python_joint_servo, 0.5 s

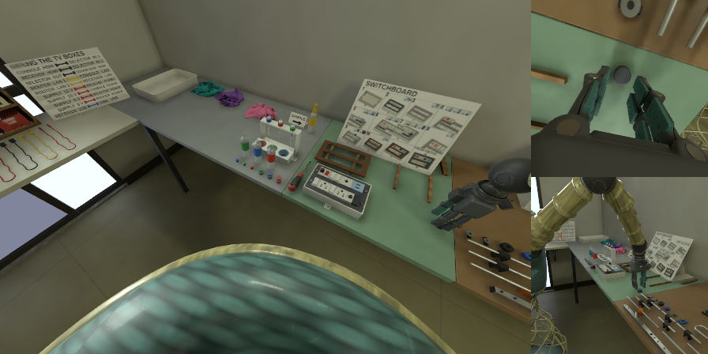R joints 154 53 0 120 -71 -50 -44, 574 -471 41, 0 0 -100, -97 25 0, 38. Torso joints 579. Base. Camera 123 23 602, 60 20 -77, 31 -95 0
arm.servo_j([2.697, 0.923, -0.003, 2.099, -1.236, -0.869, -0.763])
arm.gripper.move(0.038)
torso.move(0.579)
base.move(0.000, 0.000, 0.000)

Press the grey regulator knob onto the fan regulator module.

arm.servo_j([2.660, 0.931, 0.004, 2.100, -1.271, -0.839, -0.740])
torso.move(0.580)
